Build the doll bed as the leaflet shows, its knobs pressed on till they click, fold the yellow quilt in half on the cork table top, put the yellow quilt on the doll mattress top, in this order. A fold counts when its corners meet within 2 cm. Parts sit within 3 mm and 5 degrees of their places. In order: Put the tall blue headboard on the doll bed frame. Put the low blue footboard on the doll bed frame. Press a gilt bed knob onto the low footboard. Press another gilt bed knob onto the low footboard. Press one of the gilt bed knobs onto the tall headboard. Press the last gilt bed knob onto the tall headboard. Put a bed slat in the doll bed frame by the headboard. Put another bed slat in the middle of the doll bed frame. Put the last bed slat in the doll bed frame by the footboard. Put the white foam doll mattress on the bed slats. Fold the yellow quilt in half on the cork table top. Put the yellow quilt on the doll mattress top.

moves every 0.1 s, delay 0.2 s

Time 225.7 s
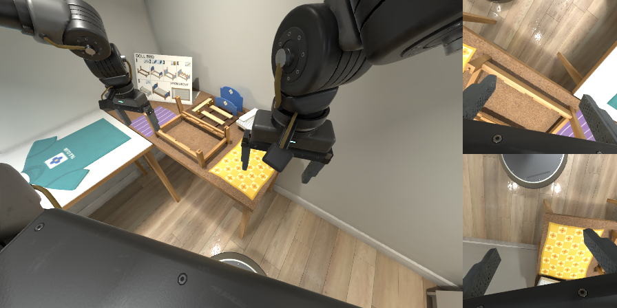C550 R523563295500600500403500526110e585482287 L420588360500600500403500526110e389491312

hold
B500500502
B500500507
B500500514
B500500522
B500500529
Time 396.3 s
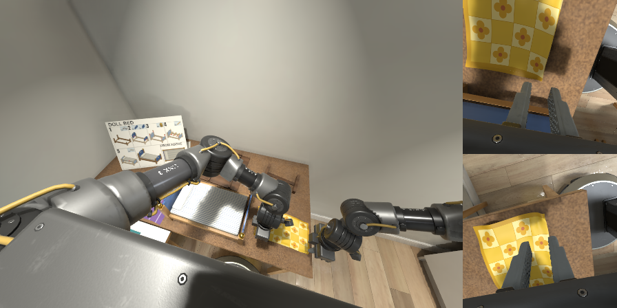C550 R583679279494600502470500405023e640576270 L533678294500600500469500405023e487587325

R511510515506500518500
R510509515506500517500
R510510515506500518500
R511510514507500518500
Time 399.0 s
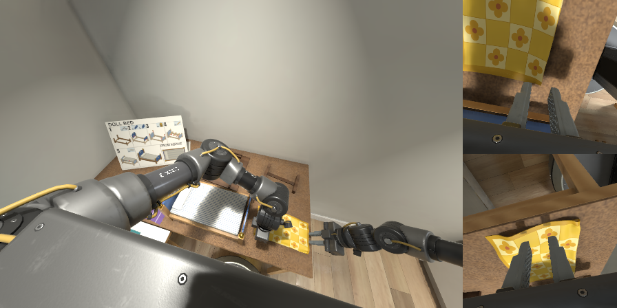C550 R590691288456589514469500405023e648581249 L533683294500600500469500405023e486589324

R489499484494501481500e484503532 L501510499
R489499485494500482500 L500510500
R489500486494500483500 L500511500
R491503488495500485500 L500512499
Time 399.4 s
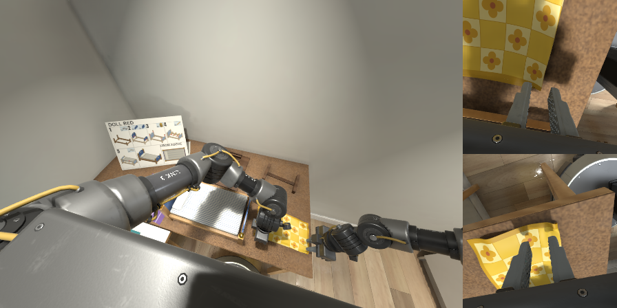C550 R585691281481598506468500405023e644581258 L533687293500600500469500405023e486592322

R494510492497500490500 L500516499
R496516496498500495500 L500519500
R499519498499500498500 L500520500
R500518499 L500517500
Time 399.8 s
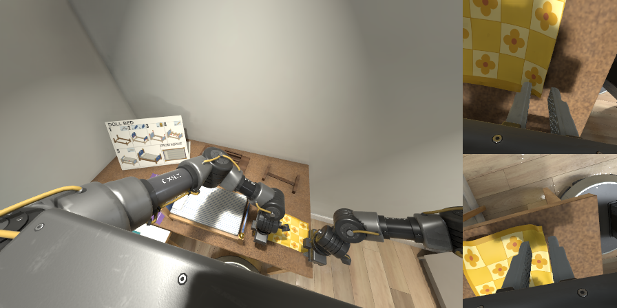C550 R582693277499600501468500405023e635586270 L533693293500600500469500405023e487595320

R500512500 L500511500
R500504501500500500494 L500504500500500500494
R500502501 L500503501
R501502503500500500488 L500503502499500500488
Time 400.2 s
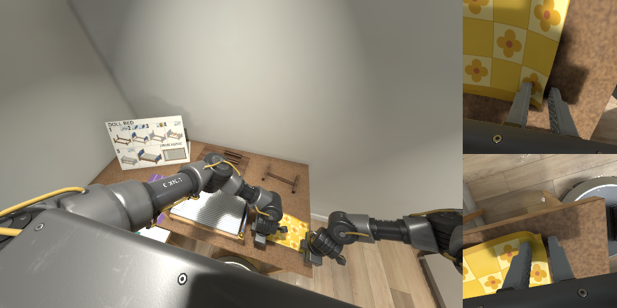C550 R582699277500600500468500405023e632590271 L533699294500600501469501405023e487598318

R501502503 L501503503
R501502502499500501495 L500503502499500500495
R501502503 L500503503
R501502503 L500503503
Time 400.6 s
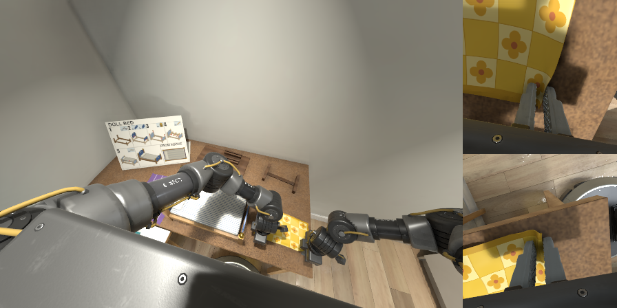C550 R582699278501600501469501405006e632590271 L534699294500600501469500405007e487598318

R502502504500500500500 L501503504
R502502505 L501503505500500500500
hold
R501502503500500500495 L501502504
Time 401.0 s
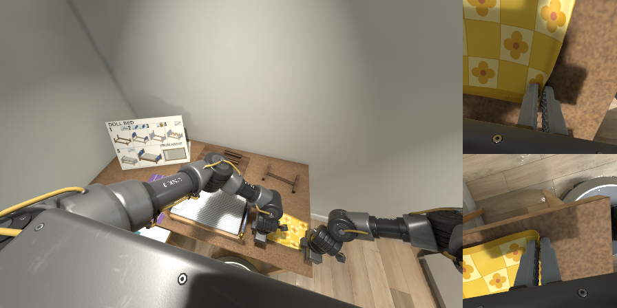C550 R583699279500600500469500405005e632590271 L534699295500600500468500405007e487598318

R501500503 L501501504
R501499503 L500500504
L500500503
hold
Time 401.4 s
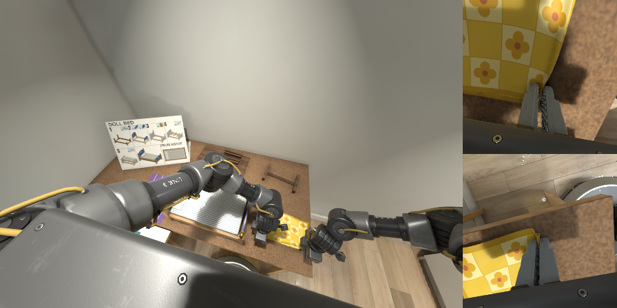C550 R583698280500600500469500405002e632590272 L534698296500600500468500405006e487597318

L500500500500500500495
hold
hold
hold
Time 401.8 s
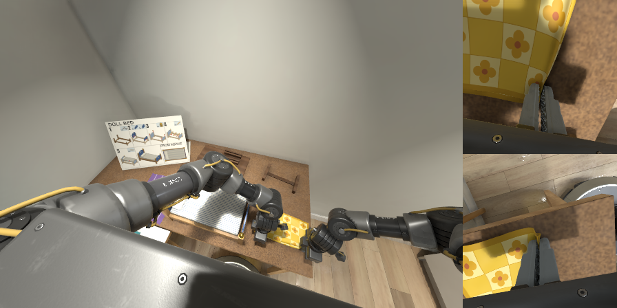C550 R583698279500600500469500405002e632590271 L534698296500600500468500405005e487597318

R500500500
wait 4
R501500500
hold
hold
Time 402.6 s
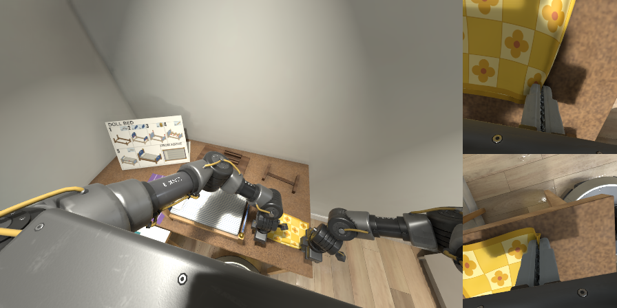C550 R583698279500600500469500405002e632589271 L534698296500600500468500405002e487597318

hold
R502488505e502490505 L501488506
R504476511e505481508 L503476511
R505468515e506476509 L504467515
R504466516e506475509 L504465516
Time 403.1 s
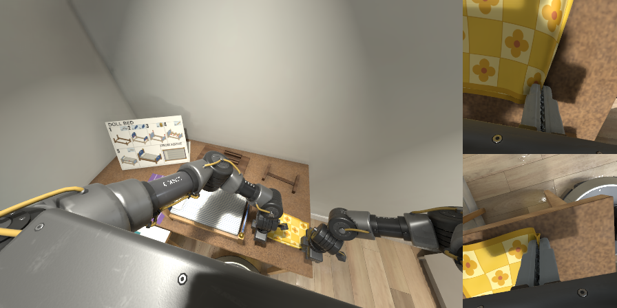C550 R583697280500600500469500405002e632588272 L534697296500600500468500405002e486596319

R505465518e505474510 L505465518
R506466520e504473510 L506467520
R507469524 L507469524
R507472527 L507472526
